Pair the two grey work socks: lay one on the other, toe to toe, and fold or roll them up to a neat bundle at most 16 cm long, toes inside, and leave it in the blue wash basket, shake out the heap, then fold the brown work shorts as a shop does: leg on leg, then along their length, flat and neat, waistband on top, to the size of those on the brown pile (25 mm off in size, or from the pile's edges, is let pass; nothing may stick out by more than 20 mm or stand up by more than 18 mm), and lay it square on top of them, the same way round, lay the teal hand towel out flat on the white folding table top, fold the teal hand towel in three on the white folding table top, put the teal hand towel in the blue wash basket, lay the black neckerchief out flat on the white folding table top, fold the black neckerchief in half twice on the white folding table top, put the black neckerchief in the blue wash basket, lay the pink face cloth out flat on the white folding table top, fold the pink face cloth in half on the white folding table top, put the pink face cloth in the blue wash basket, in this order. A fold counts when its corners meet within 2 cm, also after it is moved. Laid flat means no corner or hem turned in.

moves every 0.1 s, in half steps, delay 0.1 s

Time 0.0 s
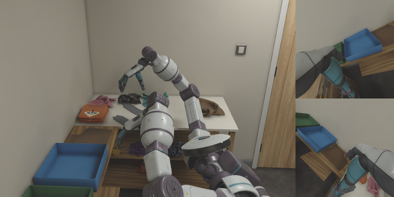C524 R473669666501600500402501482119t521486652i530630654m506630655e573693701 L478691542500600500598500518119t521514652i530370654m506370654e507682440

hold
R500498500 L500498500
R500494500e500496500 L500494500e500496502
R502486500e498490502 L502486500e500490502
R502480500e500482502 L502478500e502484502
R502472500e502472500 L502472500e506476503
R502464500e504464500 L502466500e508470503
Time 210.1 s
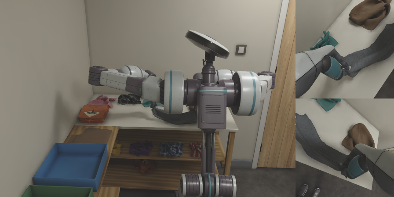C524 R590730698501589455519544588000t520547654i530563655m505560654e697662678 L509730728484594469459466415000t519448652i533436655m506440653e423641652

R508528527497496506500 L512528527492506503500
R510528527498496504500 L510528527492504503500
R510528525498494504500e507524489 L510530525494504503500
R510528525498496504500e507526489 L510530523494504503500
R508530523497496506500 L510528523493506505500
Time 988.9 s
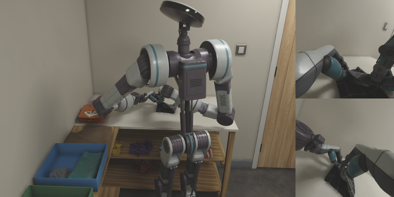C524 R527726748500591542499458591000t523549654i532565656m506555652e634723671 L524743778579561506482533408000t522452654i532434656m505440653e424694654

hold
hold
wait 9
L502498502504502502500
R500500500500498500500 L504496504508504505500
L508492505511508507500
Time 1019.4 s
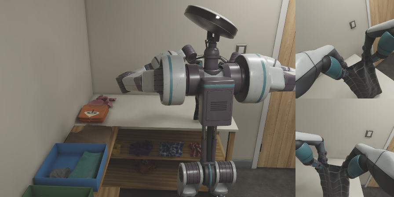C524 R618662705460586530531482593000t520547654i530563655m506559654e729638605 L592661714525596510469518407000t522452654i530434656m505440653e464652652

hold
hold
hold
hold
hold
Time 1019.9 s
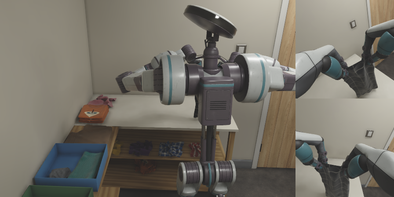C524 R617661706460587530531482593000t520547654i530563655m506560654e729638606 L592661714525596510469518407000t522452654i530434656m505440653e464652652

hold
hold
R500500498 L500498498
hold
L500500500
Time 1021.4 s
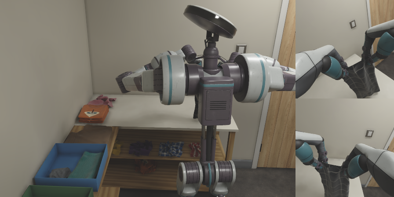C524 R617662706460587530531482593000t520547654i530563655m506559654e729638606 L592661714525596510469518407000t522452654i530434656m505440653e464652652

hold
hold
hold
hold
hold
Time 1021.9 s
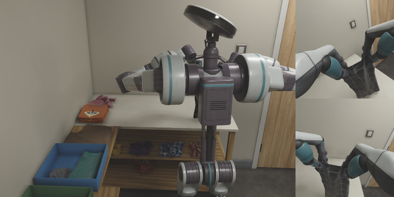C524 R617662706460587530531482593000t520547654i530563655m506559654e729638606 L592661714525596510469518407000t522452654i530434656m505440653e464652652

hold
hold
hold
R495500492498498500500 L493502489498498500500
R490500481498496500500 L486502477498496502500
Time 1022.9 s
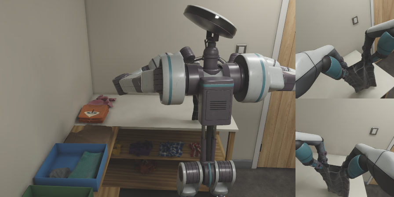C524 R610665695457588521523488597000t520547654i530563655m506560654e729638605 L584665700523597507477512403000t522452654i530434656m505440653e458655647

R466530453490486503500 L465530443490488503500e472508479
R470534455492488501500 L467536445492490503500e472514475
R470542457494490501500 L469544447492492501500e472522471
R469550459494492501500 L466548451494492501500e469522465
R469560461494492499500 L466558453494492501500e469526461
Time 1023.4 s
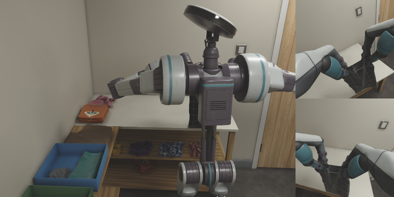C524 R602675683454588511515495599000t520547654i530563655m506560654e728642604 L575675686522598502486506401000t522452654i530434656m505440653e450660640

R471566463494492499500 L470566455494492501500e469530459
R473574467494492501500 L473572459494494501500e472532457
R478574476496492502500 L477572470494494501500e475532460
R481576482496492502500 L480572476494494501500e481530462
R485578487 L483574484496494502500e483530464
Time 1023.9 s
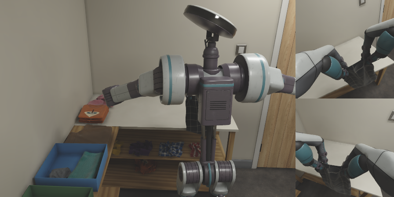C524 R595693675453588504508499600000t520547654i530563655m506560654e726650603 L568693677521598499492500400000t522452654i530434656m505440652e444668629

R487576491498498500500 L487574491e483528464
R489578493 L488576495e485526465
R492580495 L488578495e485526465
R494574495 L492572497e489526469
R496566498 L496564498e492522473
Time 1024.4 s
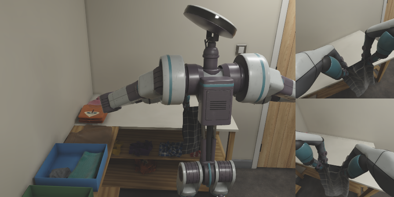C524 R592712673453588503507500600000t520547654i530563655m506560654e723660601 L565712675520598498493500400000t522452654i530434656m505440653e441674620

R498550500 L498550500e496516480
R500536500 L498534500e497512486
R500520498 L500520500
hold
hold
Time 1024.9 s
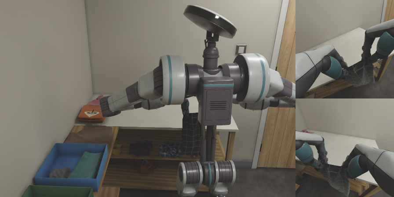C524 R592720673453588503507500600000t520547654i530563655m506560654e722663600 L565720675520598499493500400000t522452654i530434656m505440652e441677617

hold
hold
hold
hold
hold
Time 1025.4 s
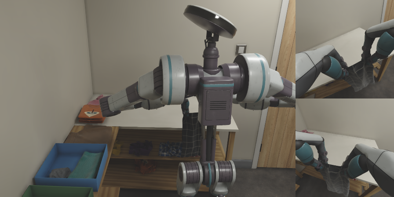C524 R592720673453588503507500600000t520547654i530563655m506560654e722663600 L565720675520598499493500400000t522452654i530434656m505440652e441677617

hold
R501506506 L499506506
R501512514498500500500 L499512514498500500500
R502520522496500500500 L500520522496500500500
R503524530494500501500 L501524532496500500500
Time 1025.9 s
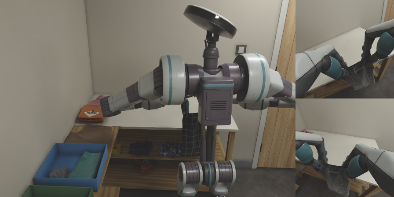C524 R592722675453588502507501600000t520547654i530563655m506560654e721664601 L565722677520598497493499400000t522452654i530434656m505440653e441678618

R505530539494500501500e490500519 L503530538494500499500
R504530545494500501500 L504532545494500499500
R506528547494500499500 L504528549494500499500
R504526547494500499500 L502526548494500499500e516496522
R504522549494500499500 L502522548494500499500
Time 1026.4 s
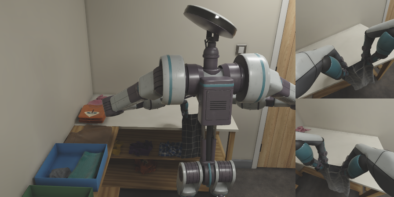C524 R593730686453588497507507600000t520547654i530563655m506560654e718665607 L566730688521598492493493400000t522452654i530434656m505440653e445678622

R504518551494500501500 L504520551494500501500
R505516553494500501500 L503516553494500499500
R505514553494500499500 L503514553494500499500
R505512555494500499500 L503514554494500501500
R503510554494500499500e481494534 L503512556494500501500e526490528
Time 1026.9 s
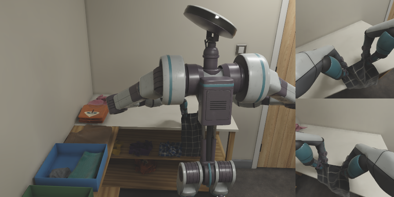C524 R594734699452588491506513599000t520547654i530563655m506560654e713666614 L567734701520597486493487401000t522452654i530434656m505440653e451678628

R505508557494500501500 L505510557494500499500e526488528
R505508557494500501500 L503508556494500499500e526490526
R505510555494502499500 L503508554496500500500e526494526
R503506554 L503506554498500500500
R503504554498500500500 L503504553498500500500
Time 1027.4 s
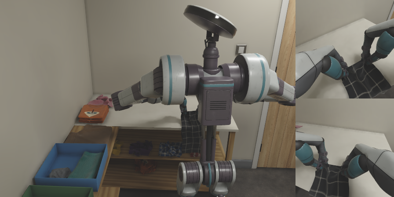C524 R595737714452587487507519598000t520547654i530563655m506560654e707665623 L568736715520596481493482402000t522452654i530434656m505440653e458675635

R505502555 L503502554
R505502555498500500500 L503504554498500500500
R505504553 L503508553
R504502551 L504502551
R504502543498500500500e480494522 L502502542500498502500
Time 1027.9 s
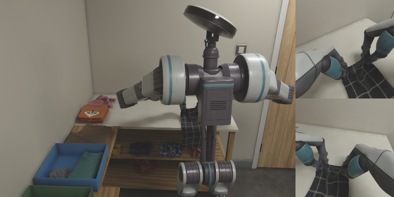C524 R596737727452586485506520598000t520547654i530563655m506560654e701665630 L569737729520596479493480402000t522452654i530434656m505440653e466674641

R503502532e484492519 L501502530
R502496524 L502500522500500500500
hold
R500500502 L500500504
hold
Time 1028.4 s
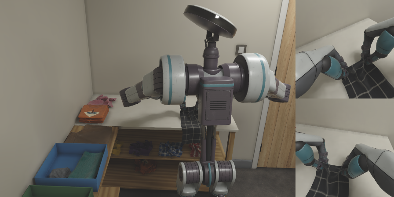C524 R596737732452586484506521598000t520547654i530563655m506560654e699664633 L569737734520596478493479402000t522452654i530434656m505440653e469673643

L500498500
hold
hold
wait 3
R501500508 L499500506
R503500516 L501502514
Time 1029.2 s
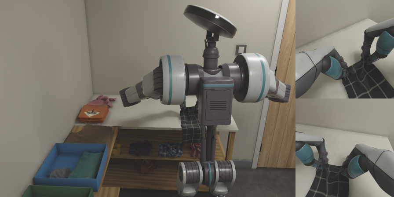C524 R596737732452586484506521598000t520547654i530563655m506560654e698664633 L569737734520596479493480402000t522452654i530434656m505440653e469673643

R502502526 L502502526
R503502534 L503504534e520490518
R504502543 L502504542
R506500547 L502504546
R504502549500502500500 L504504547
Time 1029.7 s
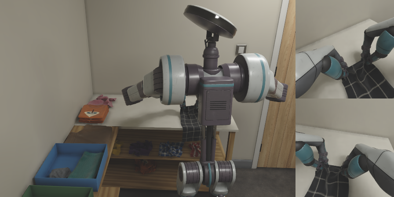C524 R597738741452586484506521598000t520547654i530563655m506560654e694665637 L570738743520596478493479402000t522452654i530434656m505440653e475671647

R504502549 L504502549500500500500
R504500549 L504502549
R504500549e474494526 L504502549
R504500549e472492526 L504502549
R506502549502500498500 L504502551
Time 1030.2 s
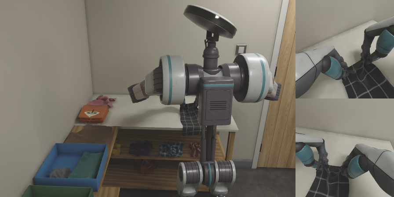C524 R597738753451586484507521597000t520547654i530563655m506560654e686664644 L571738755520595478493479403000t522452654i530434656m505440653e485669652

R505498555504500498500 L503500554
R505500557504502498500 L505502557504500500500
R503502553504502498500 L503504553
R504498545506500499500 L502500544506500501500
R502494520510500499500 L500494520512498501500e498494502
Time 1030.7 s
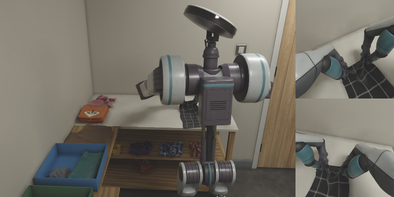C524 R599738767452587486507519598000t520547654i530563655m506560654e676664650 L572738769520596479493480402000t522452654i530434656m505440653e498666657

R501490494516500499500 L499490494518498500500e457506488
R499480468520500500500 L497480468520500500500
R496470453522500500500e564498459 L494470451520500498500
R495468445522500500500 L495466445522500498500
R495470443520500500500 L495472443520500498500
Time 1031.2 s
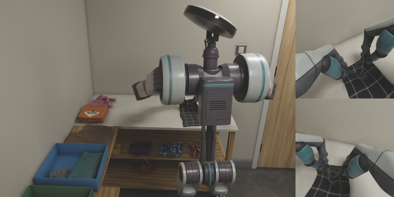C524 R598734763453588500507503600000t520547654i530563655m506560654e688664642 L571733765520598495493496400000t522452654i530434656m505440653e482669652

R497478446518500500500 L495478445518500498500
R496482449516500499500 L494480451516500497500
R496486451516500499500 L496484451516500497500e453516468
R498486452516500499500 L496484451516500499500
R496486451516500499500e530518456 L494484451516500499500
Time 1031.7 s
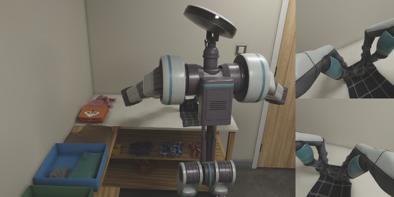C524 R597728750454588515507487599000t520547654i530563655m506560654e698670630 L570728752522597511493513401000t522452654i530434656m505440652e468674642

R496486449516500499500 L496486451516500499500
R496490449516498499500 L496490449516500497500
R498490452516500499500 L494490449516500497500
R498492454516500499500 L496492453516500499500e471518463
R498494458514500499500 L496494459514500499500
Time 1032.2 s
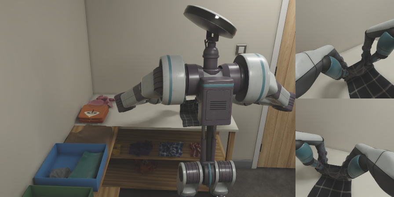C524 R597725738455585528507472596000t520547654i530563655m506560654e703676618 L570725740523594525494528404000t522452654i530434656m505440652e459680632

R499496470510500501500 L499496470510500499500
R498502480506500501500 L498502480
R499502490 L499502490502500500500
L498500498
hold
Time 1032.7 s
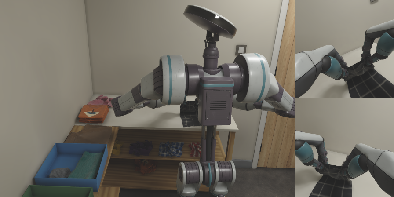C524 R596724732456583534507466594000t520547654i530563655m506560654e704679613 L569724734523592532494534406000t522452654i530434656m505440652e457682628

hold
hold
R501500494502498500500 L499502494502500500500
R499502488506498501500 L499504486506500501500
R500506478510498501500 L498506476510498501500
R499510470512496499500e507518468 L497508468512496499500
